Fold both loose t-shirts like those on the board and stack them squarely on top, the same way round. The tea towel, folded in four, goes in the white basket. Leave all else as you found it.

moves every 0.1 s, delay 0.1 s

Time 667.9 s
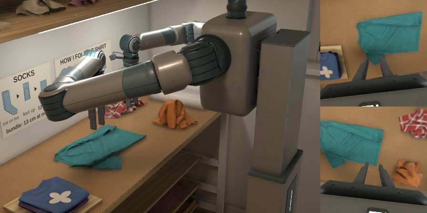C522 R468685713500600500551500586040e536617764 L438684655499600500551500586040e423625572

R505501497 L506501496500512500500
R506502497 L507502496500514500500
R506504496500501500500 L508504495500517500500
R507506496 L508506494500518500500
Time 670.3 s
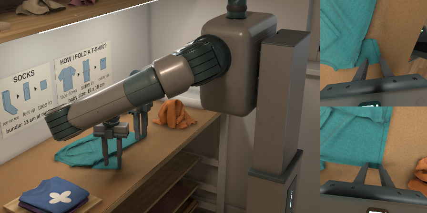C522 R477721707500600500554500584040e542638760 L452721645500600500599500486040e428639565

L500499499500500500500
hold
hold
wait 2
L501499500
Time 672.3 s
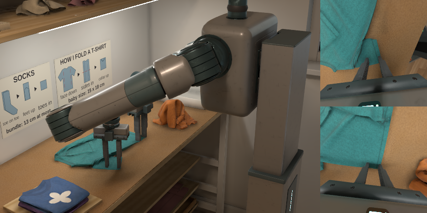C522 R477723707500600500554500584035e542638760 L452723645500600500599500486036e429640565

hold
R501502500
hold
R501502500500500500495 L501501499500500500495
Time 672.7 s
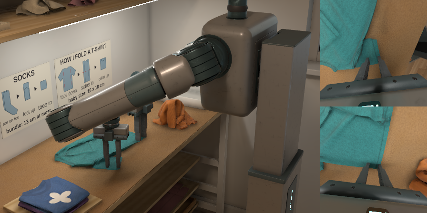C522 R477723707500600500554500584032e542638760 L452723645500600500599500486032e429640565

hold
L501502499
R501501499
R501501499500500499496 L501502499500500500496
hold
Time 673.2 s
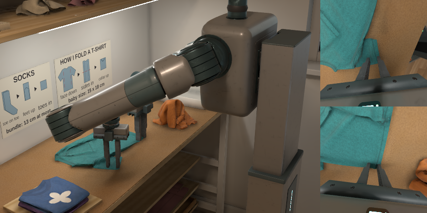C522 R477723707500600500554500584024e542638760 L452723645500600500599500486024e429640565

R501502500
hold
R501502500500500500495 L501502499499500500495
hold
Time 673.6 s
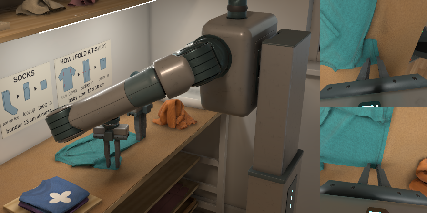C522 R477723707500600500554500584020e541638759 L452723645500600501599500486020e429640565

hold
R502502500
R502502500500500500496 L501502499500500500495
hold
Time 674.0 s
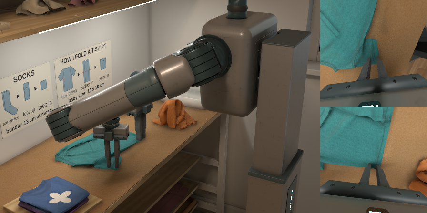C522 R477723707500600500554500584017e542638760 L452723645500600500599500486016e429640565

hold
hold
R502502500500501500495 L501502499500500500496
hold
hold
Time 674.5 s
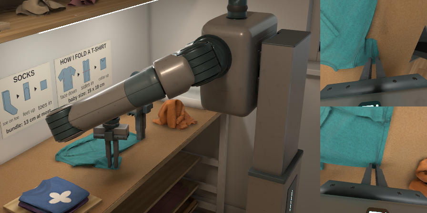C522 R477723707500600500554500584013e542638760 L452723645500600500599500486013e429640565

hold
R501502499500500499494 L501502500500500500493
R501502499500500499494 L501502500500500500493
hold
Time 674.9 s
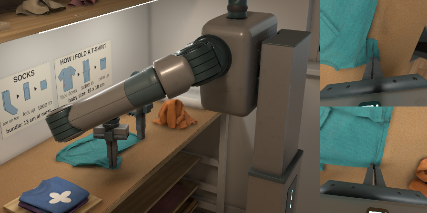C522 R477723707500600500555500584006e542639760 L452723645500600500599500486004e429640565

hold
R502502500
hold
hold
hold
L501501499
hold
L501502499
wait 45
R501499500 L500496500500501500500
R501495500499500498500 L500490501500503500500
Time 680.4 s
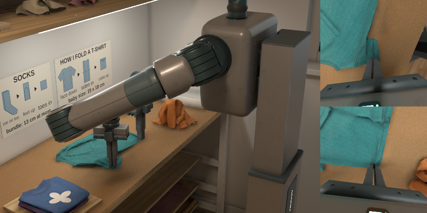C522 R477723707500600500555500584006e542638760 L452723645500600500599500486004e429640565

R500492500499500497500 L498483502500504500500
R500489501498500497500 L497478502500504500495
R499488501498500497495 L496475503500504500500
R498488502498500496500 L495475503500505500500
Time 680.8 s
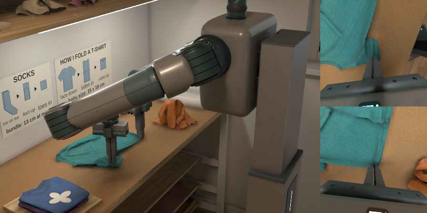C522 R477721707503600498555500584004e541637760 L451719646500600500598500482002e427637565

R497488502498500496500 L493475505500506501500
R496488502498500495500 L491476505499507500500
R495489503497500495500 L489477507499508500500
R493489504497500495500 L487477509500509500500
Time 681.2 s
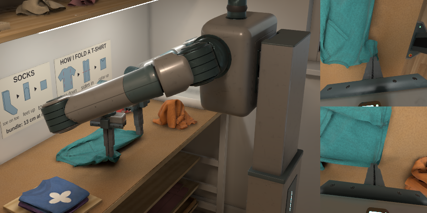C522 R475717708508600496555499584003e538635759 L448709647500600500597500475002e425631567

R491490506497500495500 L483478511500510500500
R489489506497500495500 L479478513500510500500
R487490507497500494500 L475479515500511500500
R486491508497500494500 L473481516500511501500
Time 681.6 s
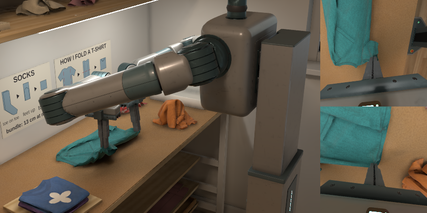C522 R472713710514599492554499584003e534633758 L442702651501600500593499464002e423625570

R485493509497500494500 L471484517501512501500
R485494509497500495500 L471489517500512501500
R486496508497500495500 L471494517500511499500
R487499508497500494500 L472500517499511498500
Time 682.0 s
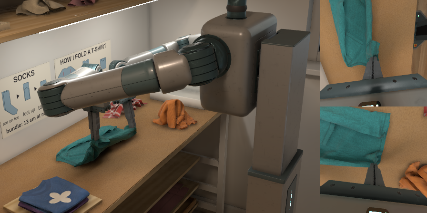C522 R467711714521597488554499584003e529631755 L432697657500600500587500451002e422621574

R487502508497500494500 L473505517499510497500
R487503508497500494500 L472509517499510497500
R488504508497500494500 L473512516499510497500
R488505507497500495500 L474514515499510497500
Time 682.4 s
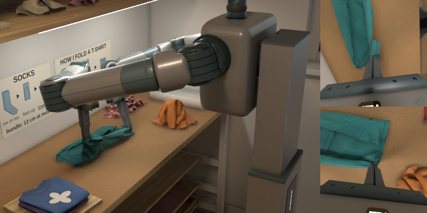C522 R462712716529594484554498584003e522631750 L422699663504600498581495441002e423621581

R490506507497500495500 L477515514499510498500
R491506506497500495500 L479515513499509498500
R493506505497500495500 L481516512499508497500
R494506504498500495500 L484516510499507497500
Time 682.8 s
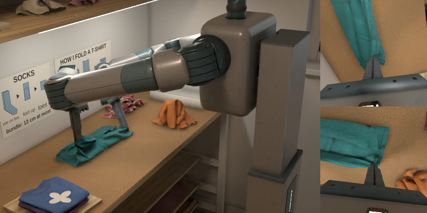C522 R458714719535592480554498584003e516632744 L414705668508600495573491433002e425623589

R495506503498500496500 L486518508499506497500
R495506503498500496500 L488518508499506497500
R496506503498500497500 L489519507499505497500
R497507502498499497500 L490518506499505497500
